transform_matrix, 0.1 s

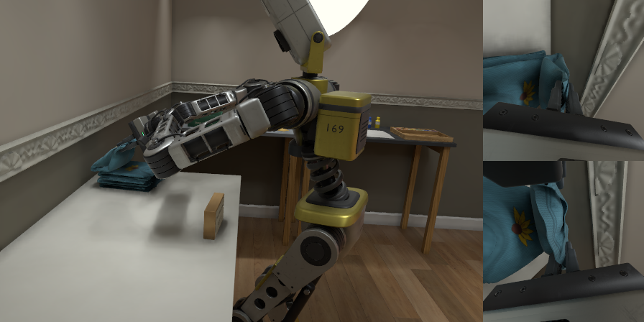R 659 13 927, 76 41 -51, 45 24 86, 8. L 623 115 928, 85 16 -51, 50 10 86, 9. Base. Camera -293 1095 1255, 42 -87 -27, -89 -45 6
right matrix: -0.471 0.450 0.759 0.659 0.882 0.238 0.407 0.013 0.002 0.861 -0.509 0.927; gripper: 0.008
left matrix: -0.189 0.498 0.846 0.623 0.982 0.096 0.162 0.115 -0.001 0.862 -0.508 0.928; gripper: 0.009
base: 0.000 0.000 0.000

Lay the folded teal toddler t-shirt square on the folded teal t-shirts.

right matrix: -0.471 0.424 0.773 0.650 0.882 0.222 0.415 0.009 0.004 0.878 -0.479 0.919; gripper: 0.004
left matrix: -0.189 0.469 0.863 0.613 0.982 0.087 0.167 0.111 0.003 0.879 -0.477 0.919; gripper: 0.005
